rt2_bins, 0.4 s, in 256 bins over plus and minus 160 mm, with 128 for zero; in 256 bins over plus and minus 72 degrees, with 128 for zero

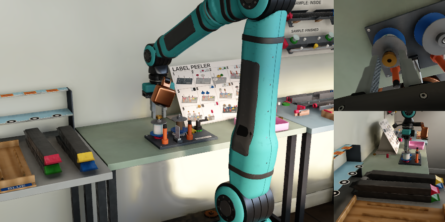R 481 193 99, 0 0 -100, 20 -98 0, 29. Camera -1042 405 568, 95 -15 -28, -16 -99 -1

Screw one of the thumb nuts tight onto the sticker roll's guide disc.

0 128 128 127 128 128 128 219
